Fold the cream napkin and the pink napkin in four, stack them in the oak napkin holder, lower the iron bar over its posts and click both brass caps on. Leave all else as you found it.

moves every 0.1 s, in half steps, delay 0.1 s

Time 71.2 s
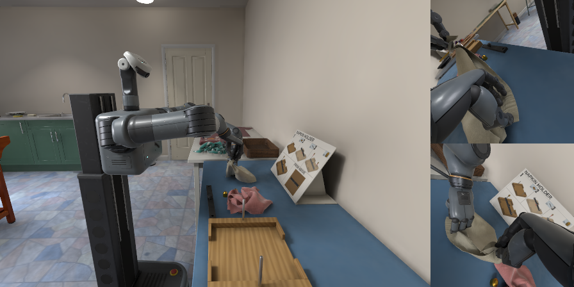C514 R525582509500600500593500536000t515534622i523545623m506545623r487548621e490521410 L524619548500600499523501597031t517485623i526430624m506445625r487445621e460530592

Lm500505500r500505500
Lt500493500i500501500m500501500r500498500
Lt501480498i499508499m500503498r500496500
Lt502468493i499514496m500506496
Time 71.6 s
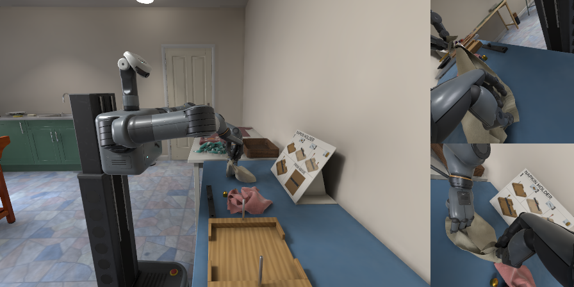C514 R525582509500600500593500536000t515534622i523545623m506545623r487548621e490521410 L524619548500600499523501597027t517484623i526430624m506450625r487448621e460530592

Lt504464489i499518495m500509495r500499500
Lt503473491i499514496m500509497r500503500
Lt502482493i499509498
Lt501484494i499508498m500508498r500504500
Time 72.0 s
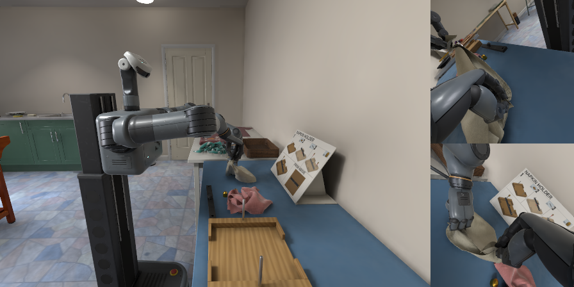C514 R525583509500600500593500536000t515534622i523545623m506545623r487548621e490521410 L524619548500600499523501597000t519460620i524445621m506454622r487447621e460530592

Lt501482492i499509497r500505500
Lt501481492i499510497
Lt501480491i499510496
Li499511496
